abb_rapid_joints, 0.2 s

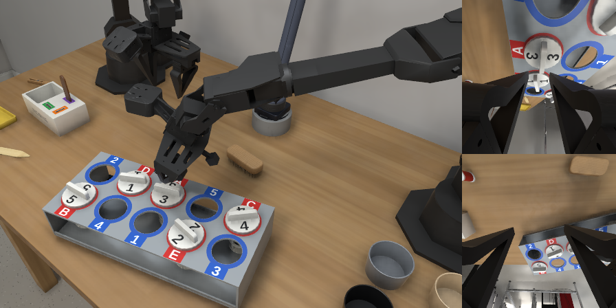R joints 63 17 70 -3 95 62, 267 -85 212, 3 -5 -100, -1 100 -5, 66. L joints 51 22 81 11 51 -24, 385 26 138, 16 -44 -88, 94 34 0, 27. Camera 707 420 623, -59 -46 -66, -62 79 0
T_ROB_R: MoveAbsJ [63.1,16.8,69.9,-2.8,95.2,62.3], vmax, fine, tool0;
T_ROB_R: g_MoveTo 66.0;
T_ROB_L: MoveAbsJ [50.6,21.8,81.0,11.3,51.3,-24.4], vmax, fine, tool0;
T_ROB_L: g_MoveTo 27.4;

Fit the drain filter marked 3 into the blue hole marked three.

T_ROB_L: MoveAbsJ [50.5,22.5,81.0,11.5,50.4,-24.8], vmax, fine, tool0;
T_ROB_L: g_MoveTo 21.8;
